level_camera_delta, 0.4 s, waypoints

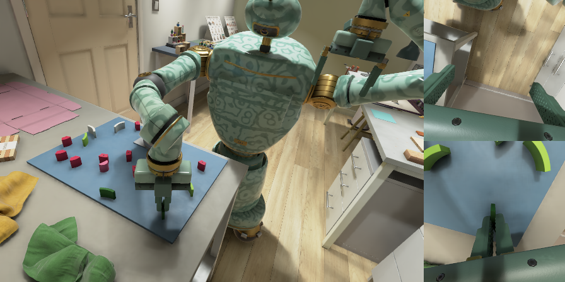R -54 418 335, 0 100 0, 99 0 13, 6. L 355 141 545, 0 100 0, 94 0 -34, 110. Base. Camera 1218, 8 55 83, 99 -15 0

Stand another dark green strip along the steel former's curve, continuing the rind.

R499495500500500500501 L500500500 B500500500
